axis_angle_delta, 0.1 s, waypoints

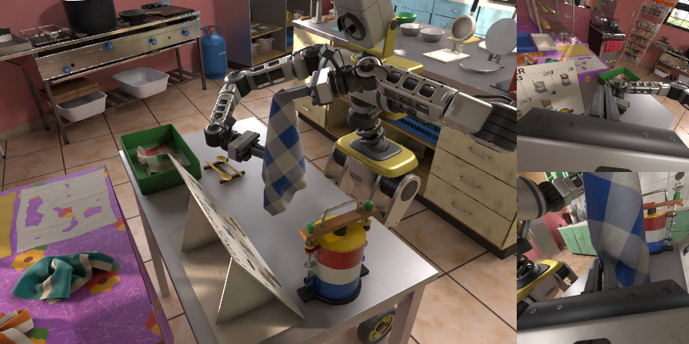R 384 -14 163, -45 89 -8, 89 45 -1, 6. L 394 64 381, 66 -68 -31, -71 -70 0, 2. Base. Camera 920 800 757, -43 -71 -56, -84 53 -4

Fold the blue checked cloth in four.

right position: 0.1 0.0 0.0; rotation: -0.11 -0.43 -0.90 0.4; gripper: 0.1
left position: 0.0 0.0 0.0; rotation: 0.23 0.22 0.95 0.7; gripper: 0.0
base: 0.0 0.0 0.0
